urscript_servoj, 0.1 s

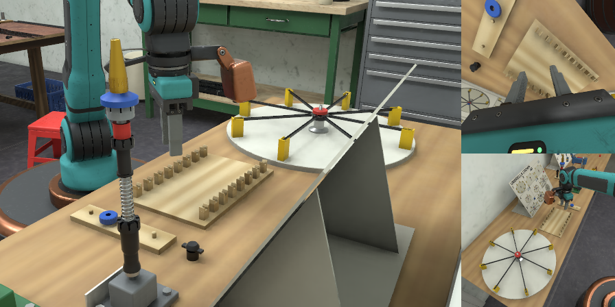R joints 14 11 97 1 73 -82, 735 -171 100, 0 1 -100, -92 39 0, 43. Camera 1351 -613 403, -67 63 -39, 68 73 2
servoj([0.2523, 0.1889, 1.6845, 0.0145, 1.2662, -1.4234])
rq_move(155)

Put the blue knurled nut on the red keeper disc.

servoj([0.3520, 0.2391, 1.6262, 0.0056, 1.2767, -1.5465])
